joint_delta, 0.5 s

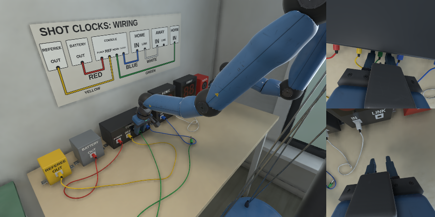R joints 0 3 99 0 -80 0, 539 -212 115, 37 0 -93, 0 -100 0, 31. L joints 5 28 53 2 -59 -6, 668 261 50, 36 0 -93, 0 -100 0, 31. Torso joints 787. Base. Camera -7 730 640, 63 -61 -49, -70 -71 -3

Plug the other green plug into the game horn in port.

R468491512479496555500 L501468578503461500500 B500500500
